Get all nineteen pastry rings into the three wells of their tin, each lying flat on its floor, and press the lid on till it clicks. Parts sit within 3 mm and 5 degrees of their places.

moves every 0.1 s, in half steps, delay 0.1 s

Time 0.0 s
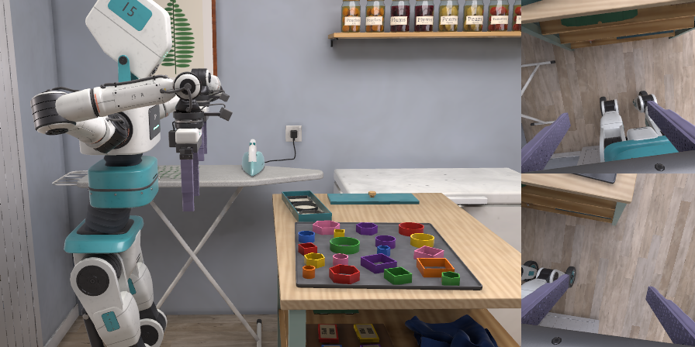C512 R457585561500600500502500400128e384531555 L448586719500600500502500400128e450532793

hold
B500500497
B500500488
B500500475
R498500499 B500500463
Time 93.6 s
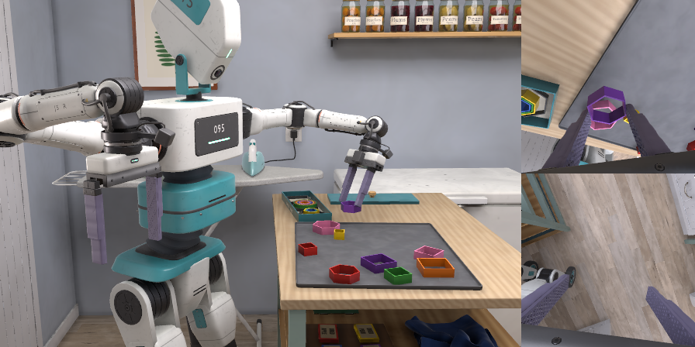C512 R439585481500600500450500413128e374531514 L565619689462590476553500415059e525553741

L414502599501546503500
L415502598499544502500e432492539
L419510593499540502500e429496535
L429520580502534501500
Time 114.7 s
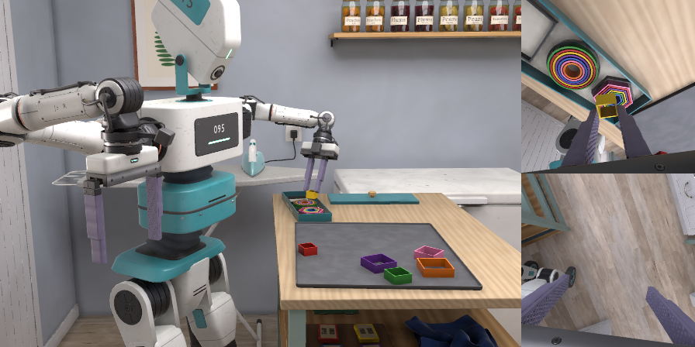C512 R439585481500600500450500413128e374531515 L541619732482589458592500460032e479549756

L481500618501436498500
L481502618503438499500
L480510616502450501500
L483520603502464501500
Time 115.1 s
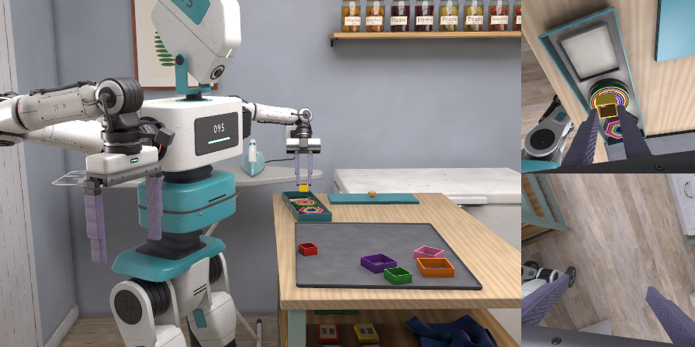C512 R439585481500600500450500413128e374531515 L537620758502589454600500504032e469549755

L489526569502480501500
L494528534
L500518512503500499500
hold
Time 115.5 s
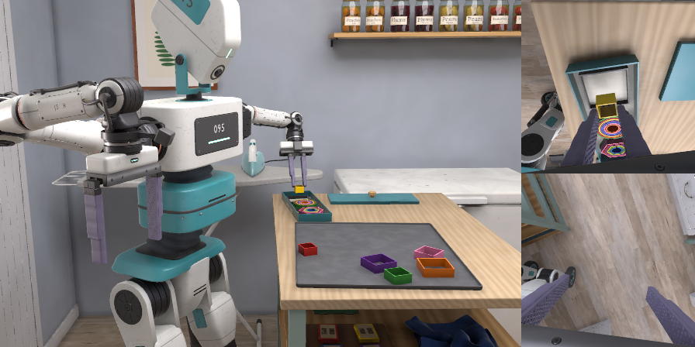C512 R439585481500600500450500413128e374531515 L535625768506589455599500514032e471551756

hold
L500500500
L500502500
L501508498
L501516498
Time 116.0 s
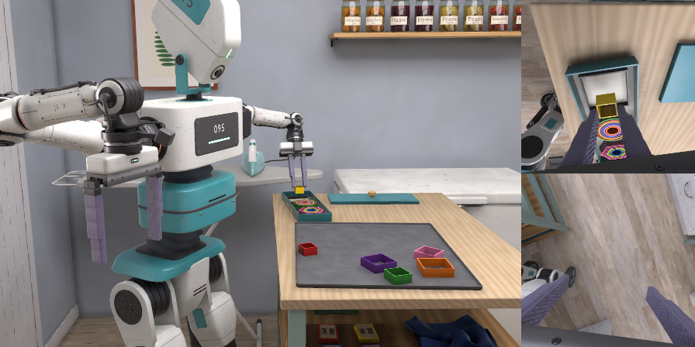C512 R439585481500600500450500413128e374531515 L535625768506589455599500513032e471551756

L502526501
L502530501
L500530500
L500528500500500500510
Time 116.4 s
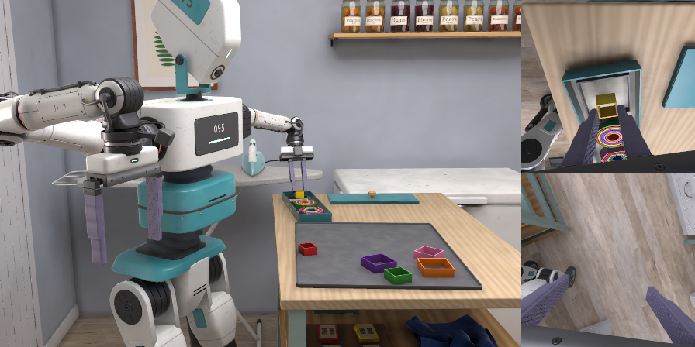C512 R439585481500600500450500413128e374531515 L536631768506589455599500513032e472554756

L500516500500500500506
hold
L500502500
Le500506500
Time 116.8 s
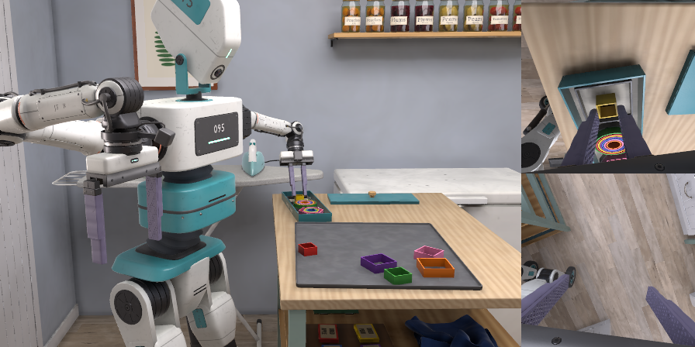C512 R439585481500600500450500413128e374531515 L536634768506589455599500513042e473554756

Re500502500 L500500500
hold
hold
hold
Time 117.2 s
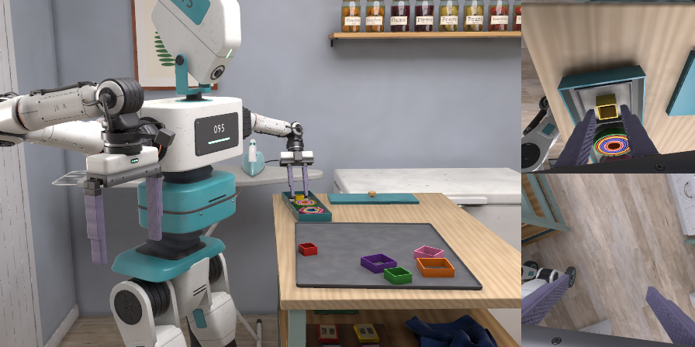C512 R439585481500600500450500413128e374531515 L536634768506589455599500513038e472556756

hold
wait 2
L500484500
L500466496500502500500
L500446471500504500500
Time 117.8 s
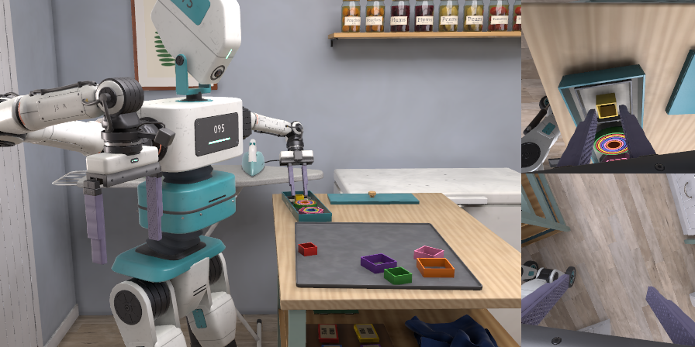C512 R439585481500600500450500413128e374531515 L536632768506589455599500513038e472554756

L498438441500508500500
L495456409500516500500
L496482385499526502514
L496496374497532501500
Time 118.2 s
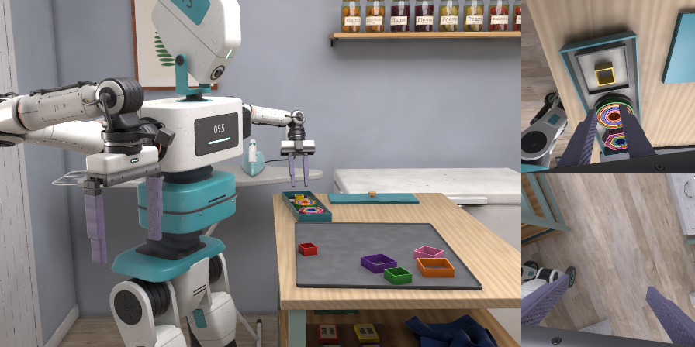C512 R439585481500600500450500413128e374531515 L535621753502590456600500503038e465548755

L494498372497536501500e500500500
L493500374498538499500e515504503
L496500374498538499500e530502505
L496500374497538501500e541504507
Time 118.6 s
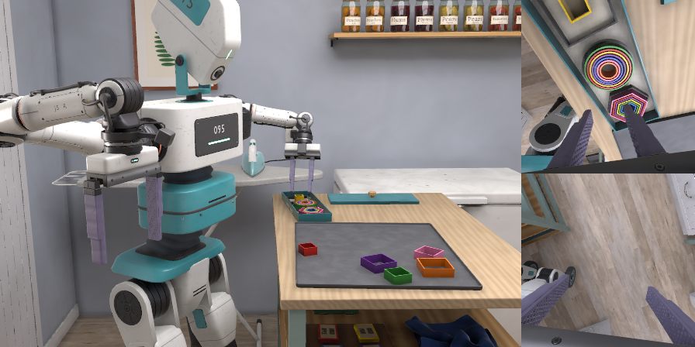C512 R439585481500600500450500413128e374531514 L533621725489590457597500476052e467548755

L495500375497538501500e559508507
L495500375497538501500e572508506
L498500375498536499500e587506502
L497502376500536500500e607510493
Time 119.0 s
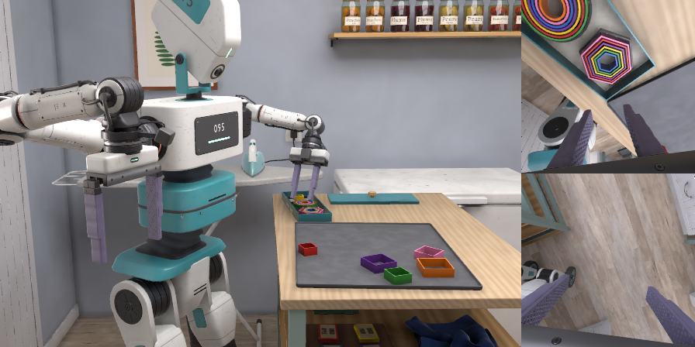C512 R439585481500600500450500413128e374531515 L532621697477589461586500450052e483549756

L497500376499538502500e622514484
L495500378497538501500
L495500378498536499500
L497500376498536499500
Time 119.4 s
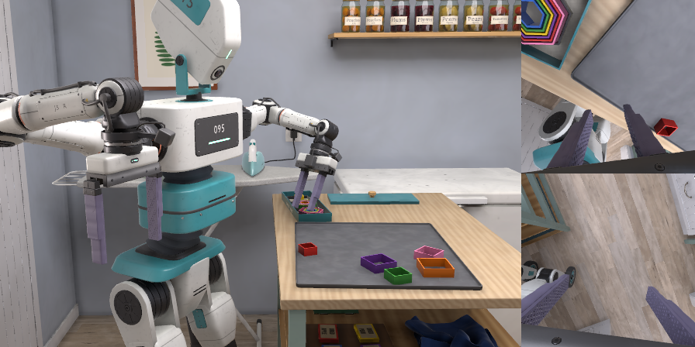C512 R439585481500600500450500413128e374531515 L531621670467589470568501427052e512552749

L497500376497536501500
L497500376497536501500
L497502379498532499500
L498512385498524499500e590508387
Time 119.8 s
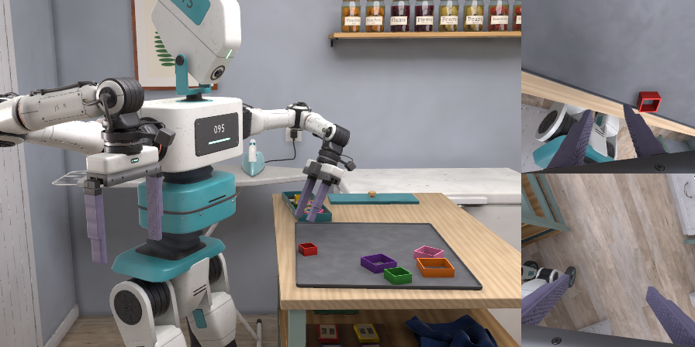C512 R439585481500600500450500413128e374531515 L529621640459589481543501410052e541555726

L500522400498516499500
L502528435498508499500
L502528468
L502518489
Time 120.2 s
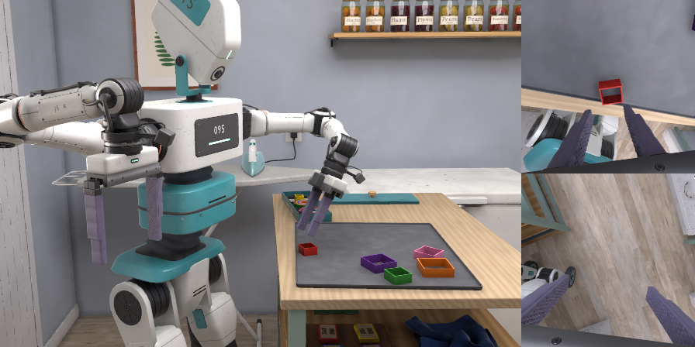C512 R439585481500600500450500413128e374532514 L529626625458589485535501406052e550557709

hold
L503502502500500500500
hold
hold
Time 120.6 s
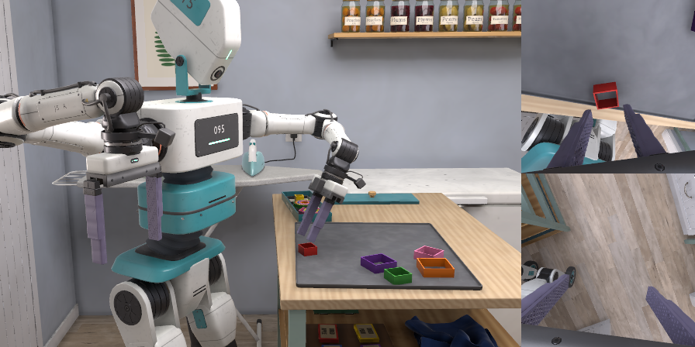C512 R439585481500600500450500413128e374532514 L529628624457589484535500406052e551558709

L500514500
L500530500
L500530500
L500522500500500500486
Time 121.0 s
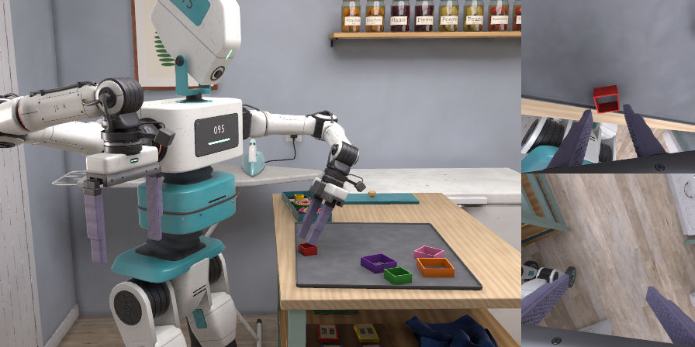C512 R439585481500600500450500413128e374532514 L529632624457589484536500407052e551560709

L500512500
L500506500
hold
hold
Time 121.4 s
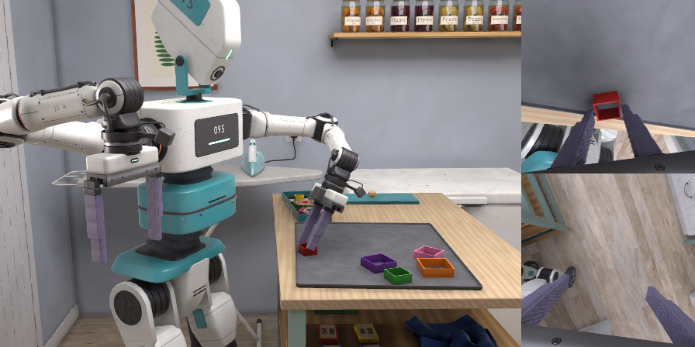C512 R439585481500600500450500413128e374532514 L529634624457589484535500406041e551560709

hold
L500500500500500500496
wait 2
L500484500
L501464503
L499440521500498500500
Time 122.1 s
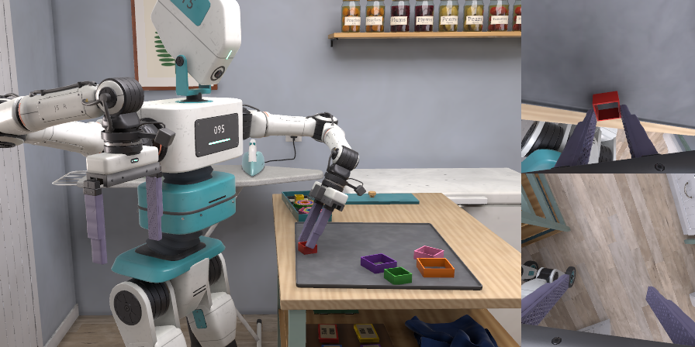C512 R439585481500600500450500413128e374532514 L529630625458589484536500407041e550559709

L500428545500494500500
L503446580500486500500
L502474611499478502500
L502492623499470502500
